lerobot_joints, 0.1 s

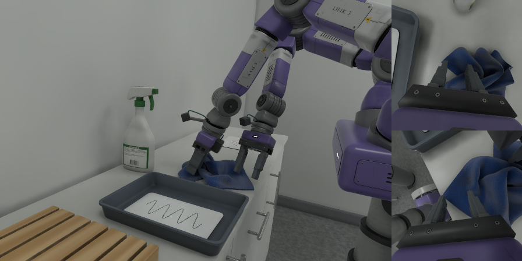R joints 13 59 19 125 43 -14 58, 375 0 42, 13 44 -89, 96 -29 0, 52. L joints -38 71 -36 101 67 6 143, 524 54 43, 35 3 -94, 9 -100 0, 43. Torso joints 315. Camera 214 767 338, 39 -89 -23, -91 -42 7
{"right_j1.pos": 13.5, "right_j2.pos": 59.3, "right_j3.pos": 18.9, "right_j4.pos": 124.9, "right_j5.pos": 42.9, "right_j6.pos": -13.5, "right_j7.pos": 58.2, "right_grip.pos": 55, "left_j1.pos": -38.2, "left_j2.pos": 70.9, "left_j3.pos": -35.9, "left_j4.pos": 100.8, "left_j5.pos": 67.0, "left_j6.pos": 5.9, "left_j7.pos": 142.8, "left_grip.pos": 46, "t1.pos": 315.3}

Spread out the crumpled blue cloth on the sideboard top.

{"right_j1.pos": 14.3, "right_j2.pos": 63.3, "right_j3.pos": 19.8, "right_j4.pos": 122.4, "right_j5.pos": 41.4, "right_j6.pos": -15.1, "right_j7.pos": 58.2, "right_grip.pos": 12, "left_j1.pos": -38.1, "left_j2.pos": 75.3, "left_j3.pos": -38.1, "left_j4.pos": 96.4, "left_j5.pos": 67.3, "left_j6.pos": 8.9, "left_j7.pos": 144.5, "left_grip.pos": 3, "t1.pos": 315.4}
